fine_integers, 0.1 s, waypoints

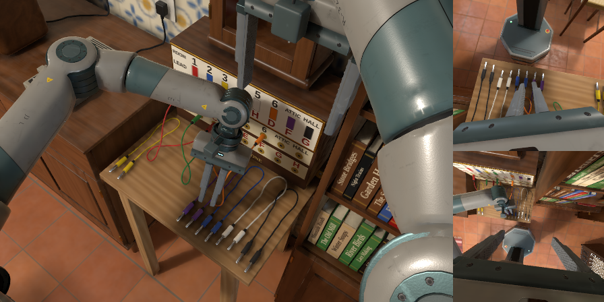R 529 -61 550, 0 0 -100, 6 -100 0, 128. L 546 101 93, -36 -2 -93, -36 93 12, 20. Base. Camera 183 -230 917, 48 37 -79, 64 -77 3
52937,-6086,54963,31366,870,-9,12800,54558,10116,9296,5335,-27210,-673,1951,0,0,0

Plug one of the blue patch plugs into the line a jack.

52944,-6012,54991,31372,821,44,12800,53331,9088,5696,897,-26722,124,1951,-5,-1,0
